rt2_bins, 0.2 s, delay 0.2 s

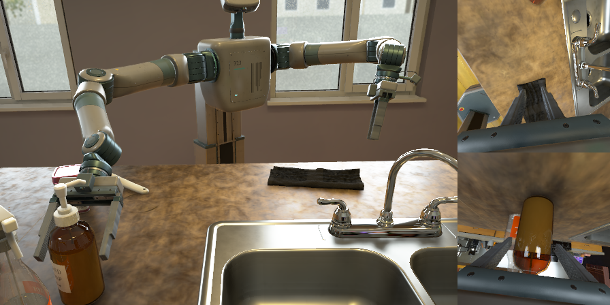R 707 -868 1118, 72 -50 -47, 57 82 0, 112. L 712 53 1155, 12 -36 -93, 66 -66 34, 40. Camera 1354 -935 1541, -77 52 -37, 57 82 -3

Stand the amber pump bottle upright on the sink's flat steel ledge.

0 128 128 128 128 128 128 59 128 128 128 128 128 128 175
